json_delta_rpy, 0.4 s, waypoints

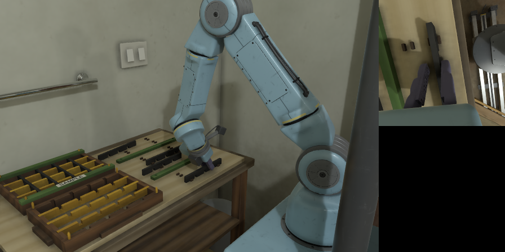R 426 -37 32, 1 -54 -84, -100 -1 0, 21. Base. Camera -173 700 500, 64 -69 -33, -73 -68 -1

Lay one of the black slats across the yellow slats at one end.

{"arm": {"position": {"x": 0.2, "y": 0.2, "z": 0.1}, "grip": 0.01}, "base": {"forward": 0.0, "left": 0.2, "turn_left": 0.0}}
